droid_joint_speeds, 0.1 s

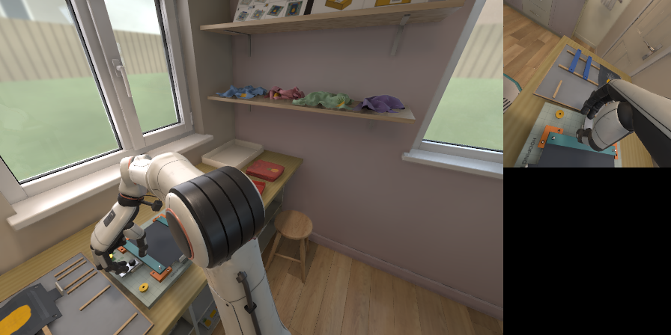R joints -1 12 98 6 87 -127, 550 105 904, 1 -13 -99, -4 99 -13, 35, tips 21 38 177, 33 95 178, 9 95 178, -14 57 94, -31 56 84. Torso joints 359. Base. Camera 8 95 1452, 64 -59 -49, -68 -73 0

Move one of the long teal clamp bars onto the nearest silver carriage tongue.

[0.16, 0.23, -0.19, -0.27, 0.35, -0.83, 0.74, 0.000, 0.000, 0.000, 0.000, 0.000, 0.000, 0.000, 0.000, 0.000, 0.000, 0.000, 0.000, 0.000, 0.000, 0.000, 0.000, 0.000, 0.000, 0.00]
